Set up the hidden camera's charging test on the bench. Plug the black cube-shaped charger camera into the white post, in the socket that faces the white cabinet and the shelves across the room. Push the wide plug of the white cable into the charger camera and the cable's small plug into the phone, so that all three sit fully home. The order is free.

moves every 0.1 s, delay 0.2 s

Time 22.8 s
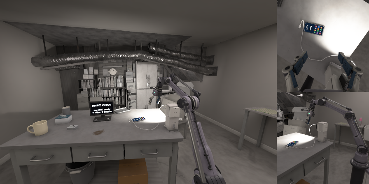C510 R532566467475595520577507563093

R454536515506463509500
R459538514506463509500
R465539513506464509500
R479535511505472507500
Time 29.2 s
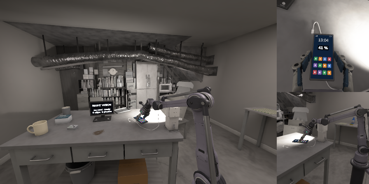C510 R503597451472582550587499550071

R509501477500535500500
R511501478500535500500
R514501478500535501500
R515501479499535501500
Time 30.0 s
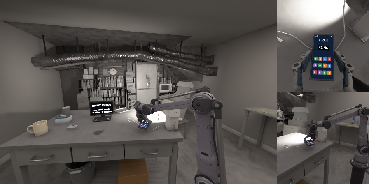C510 R513598431528582550587500450071

R527506485499535500500
R534508489500535500500
R537511491500533500500
R535515493500529500500
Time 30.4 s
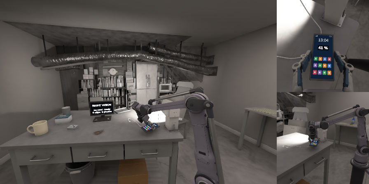C510 R524600424549582529551500414071

R526519497500518500500
R516520500
R508515501500501500500
R503508501
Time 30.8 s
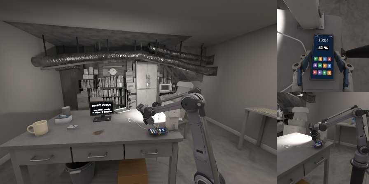C510 R537607422556582511518500402071

R501503502
R501501505
R501500509
R501499513
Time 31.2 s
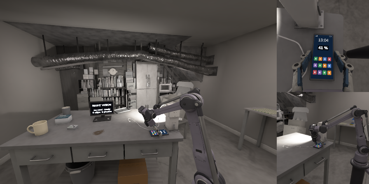C510 R538611422556582510518500402071

R501499516
R501499517
R501500517
R501500516
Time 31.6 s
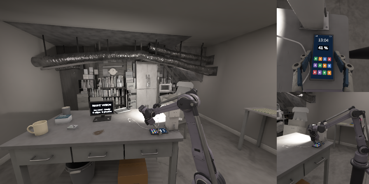C510 R539611428556582510518500402071

R501499514
R501499511
R501500506
hold
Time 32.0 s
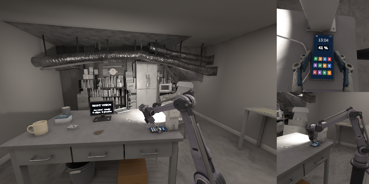C510 R539611435556582510518500402071

hold
hold
hold
R502499500
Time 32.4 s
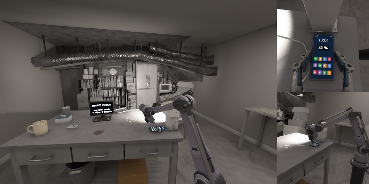C510 R540611436556582511518500402071

R504499501
R505500501
R505500501
R505500501
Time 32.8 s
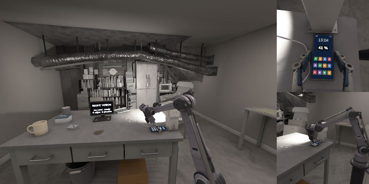C510 R541611436556582511518500402071

R506500501
R506499501
R500500500
hold
